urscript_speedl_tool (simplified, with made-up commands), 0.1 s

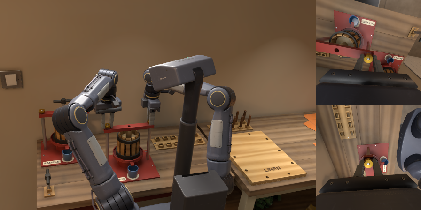R 21 761 1308, 0 100 0, 30 0 -95, 24. L -166 762 1249, 0 100 0, -91 0 -41, 26. Base. Camera 988, 3 46 89, 100 -7 0

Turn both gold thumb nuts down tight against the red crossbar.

right: speedl(in_tool([0.000, 0.000, 0.000, 0.00, 0.00, 0.18]), a=5)
right: rq_move(254)
left: speedl(in_tool([-0.001, 0.001, -0.009, 0.00, 0.00, 0.24]), a=5)
left: rq_move(254)
set_base([0.000, 0.000, 0.00])
